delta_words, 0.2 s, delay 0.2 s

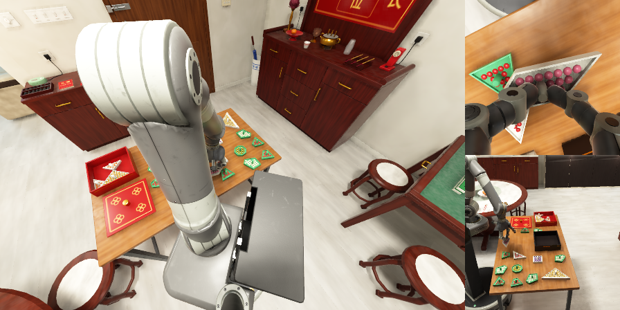R -102 675 423, -9 100 -1, -99 -9 -9, 7, tips 0 -17 176, 30 95 176, 0 14 178, -30 99 175. Base. Head -76 53. Camera 812, 0 80 60, 100 0 0

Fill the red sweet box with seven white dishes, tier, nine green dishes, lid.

R right 0 tipaway 0 close 7t500511496i500500500m500482492r500500500 B500500430
